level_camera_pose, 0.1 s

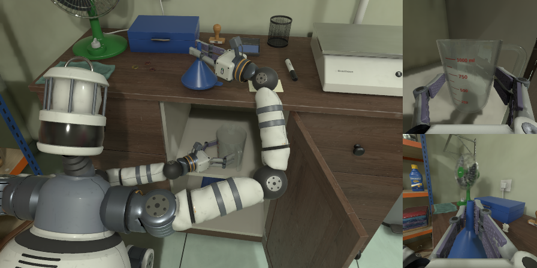R -18 407 851, -78 -8 62, 62 -1 79, 15. L 76 844 875, 84 9 53, 53 -1 -85, 99. Camera 920, -1 66 76, 100 2 0
R496602463422492562562499579015 L519711469584509553553499415099

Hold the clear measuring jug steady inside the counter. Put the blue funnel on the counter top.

R494604470418493557557501582010 L519711469584509553553499415093
